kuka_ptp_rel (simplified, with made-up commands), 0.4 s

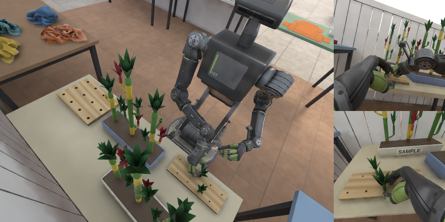R joints 23 -5 -68 82 -22 -62 111, 429 190 15, 22 61 -77, 94 -34 0, 27, tips 15 26 124, 24 68 125, 7 68 125, -10 40 66, -21 39 60. L joints -43 0 22 111 129 -50 -71, 269 214 74, 57 -74 -35, -76 -32 -56, 28, tips 14 -25 125, 24 -68 125, 6 -69 125, -10 -41 66, -21 -40 59. Torso joints 358. Base. Camera 813 142 872, -53 -31 -79, -64 76 13

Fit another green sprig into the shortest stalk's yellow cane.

R: PTP_REL {A1 2.03, A2 -1.12, A3 -1.84, A4 -2.77, A5 0.73, A6 0.30, A7 2.27}
R: GRIP(11.3)
R: SET_thumb({thumb_x -0.9, thumb_y 3.6, thumb_z 0.0})
R: SET_index({index_x 0.0, index_y -4.7, index_z 0.0})
R: SET_middle({middle_x -1.0, middle_y -4.9, middle_z -0.1})
L: PTP_REL {A1 -0.03, A2 0.00, A3 0.00, A4 0.07, A5 -0.01, A6 0.03, A7 0.04}
L: GRIP(28.4)
